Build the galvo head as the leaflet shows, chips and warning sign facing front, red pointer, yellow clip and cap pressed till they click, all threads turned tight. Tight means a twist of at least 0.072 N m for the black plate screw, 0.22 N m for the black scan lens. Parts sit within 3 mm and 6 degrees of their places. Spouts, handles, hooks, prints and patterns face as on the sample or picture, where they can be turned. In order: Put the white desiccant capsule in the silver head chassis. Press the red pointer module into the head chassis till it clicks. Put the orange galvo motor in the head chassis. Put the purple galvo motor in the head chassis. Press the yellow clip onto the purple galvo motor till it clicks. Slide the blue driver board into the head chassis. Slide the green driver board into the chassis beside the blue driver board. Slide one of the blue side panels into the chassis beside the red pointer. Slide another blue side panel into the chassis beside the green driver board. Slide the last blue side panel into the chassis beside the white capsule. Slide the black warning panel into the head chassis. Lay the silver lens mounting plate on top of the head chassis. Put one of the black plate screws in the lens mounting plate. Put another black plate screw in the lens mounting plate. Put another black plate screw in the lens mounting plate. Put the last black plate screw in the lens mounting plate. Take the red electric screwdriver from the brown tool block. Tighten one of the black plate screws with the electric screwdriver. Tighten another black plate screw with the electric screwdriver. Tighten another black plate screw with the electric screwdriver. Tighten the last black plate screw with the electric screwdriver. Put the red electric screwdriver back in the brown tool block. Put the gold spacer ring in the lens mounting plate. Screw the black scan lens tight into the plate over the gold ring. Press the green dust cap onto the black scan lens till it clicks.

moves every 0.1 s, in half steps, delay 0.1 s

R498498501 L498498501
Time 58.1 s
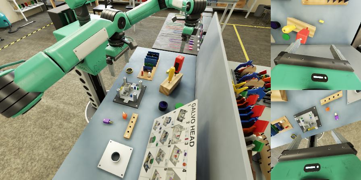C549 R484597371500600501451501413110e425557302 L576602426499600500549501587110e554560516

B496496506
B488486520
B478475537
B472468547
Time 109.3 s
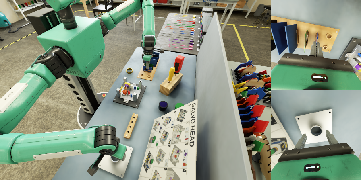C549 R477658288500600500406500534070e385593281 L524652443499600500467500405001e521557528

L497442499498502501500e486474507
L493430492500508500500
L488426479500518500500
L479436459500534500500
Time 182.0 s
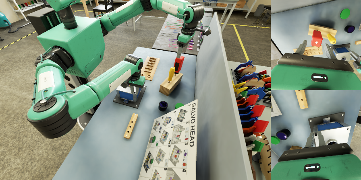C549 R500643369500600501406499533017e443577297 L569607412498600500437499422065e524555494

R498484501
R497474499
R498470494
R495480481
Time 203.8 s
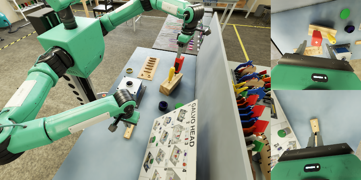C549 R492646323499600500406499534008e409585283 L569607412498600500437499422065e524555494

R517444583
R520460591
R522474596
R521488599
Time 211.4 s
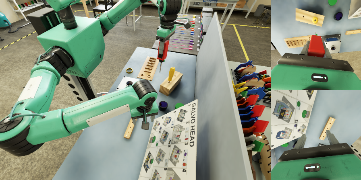C549 R510637319500600501402500481074e423581287 L531594401499600500440500420042e516541494

L398496477500494500500e480476480
L410504481e482478479
L426510484499498503500
L450512491499498503500
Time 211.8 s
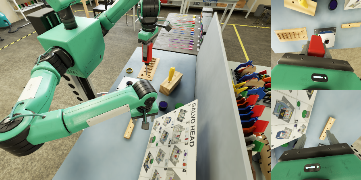C549 R510637319500600501402500481074e423581287 L513595397499600501443500418042e512536490

L471512496500498500500
L485506499
hold
hold
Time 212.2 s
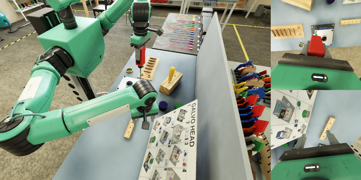C549 R510637319500600501402500481074e423581287 L508598395498600501444500417042e512535489

hold
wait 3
R499496504 L499496504
hold
hold
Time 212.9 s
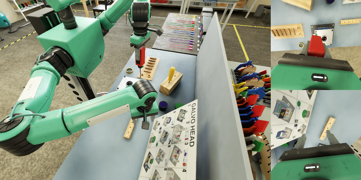C549 R510637320500600501402500481074e423581287 L508598396498600501444500417042e512536489

L499496503
hold
L499498503
L500504500
L499510498
L499508498
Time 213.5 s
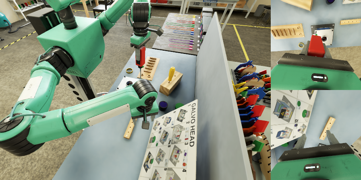C549 R510637320500600501402500481074e423581287 L508599395498600501444500417042e512536488

L499506503
L499506504
L499506504
L499508503
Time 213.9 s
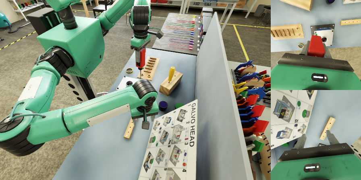C549 R510637320500600501402500481074e423581287 L508601395498600501444500417042e513537488

L499510503
R499498503 L499514503
L501518502
L501518502
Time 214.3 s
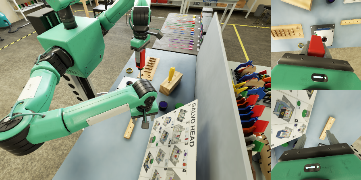C549 R510637320500600501402500481074e423581287 L508601395498600501444500417042e513537488

hold
hold
L501518502
hold
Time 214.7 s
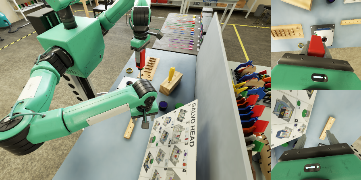C549 R510637320500600501402500481074e423581287 L508602395498600501444500417042e513537488

L501520502
hold
hold
hold
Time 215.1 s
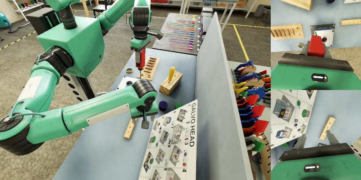C549 R510637320500600501402500481074e423581287 L508602395498600501444500417042e513537488

hold
hold
hold
L499520503
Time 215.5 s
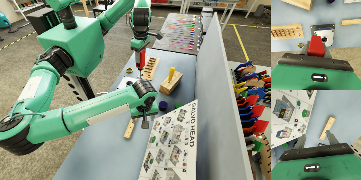C549 R510637320500600501402500481074e423581287 L508602395498600501444500417042e513538488

hold
hold
hold
hold
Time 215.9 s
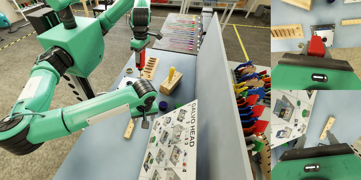C549 R510637320500600501402500481074e423581287 L508602395498600501444500417042e513538488

hold
L501520502
hold
hold
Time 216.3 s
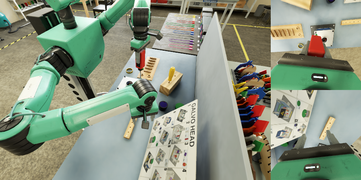C549 R510637320500600501402500481074e423581287 L508602395498600501444500417042e513538488

hold
hold
hold
hold
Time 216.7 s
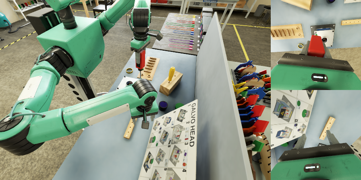C549 R510637320500600501402500481074e423581287 L508603395498600501444500417042e513538488

hold
hold
hold
hold
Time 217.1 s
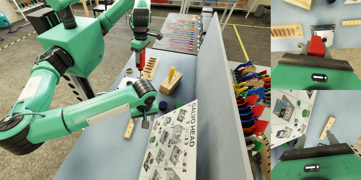C549 R510637320500600501402500481074e423581287 L508603395498600501445500416042e513538488

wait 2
L499506503
L499498503
L499488503
L498478501
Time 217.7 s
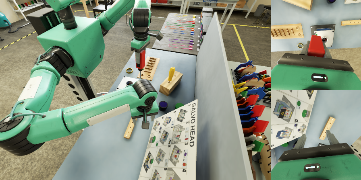C549 R510637320500600501402500481074e423582287 L508603395498600501445500417042e513538488

L496468495
L491458486
L483456466
L475458443
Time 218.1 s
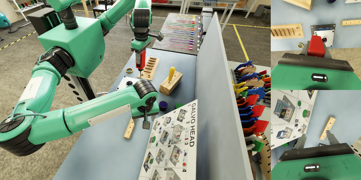C549 R511637320500600501402500481074e423581287 L508600393498600502444501417042e512536484

L471492432e485502429
L476502422e479506418
L477500425
L477498442
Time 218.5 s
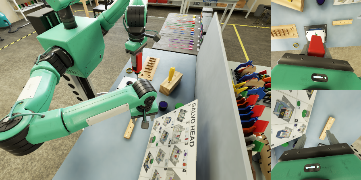C549 R510637319500600501402500481074e423581287 L502598376498600501444500417042e507536468

L483500464
L489504481
L495502493
hold
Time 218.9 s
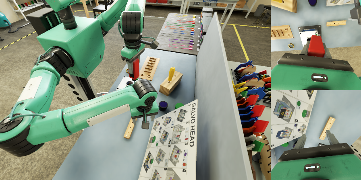C549 R510637320500600501402500481074e423581287 L499599368498600501444500417042e505538462

hold
hold
hold
L495502504
L496506506
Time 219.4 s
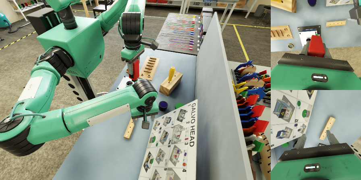C549 R510637320500600501402500481074e423581287 L499599368498600501444500417042e505538462

L498506505
L498504505
L497506503
L499506503
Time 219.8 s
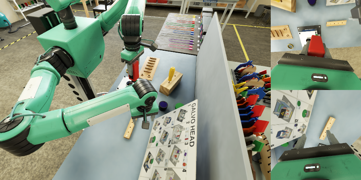C549 R510637320500600501402500481074e423581287 L498601369498600501444500417042e506538462

L499508503
L499510503
L499514503
L501518502
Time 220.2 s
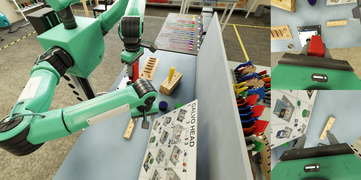C549 R510637320500600501402500481074e423581287 L498602369498600501444500417042e506539462

L501520502
hold
hold
hold
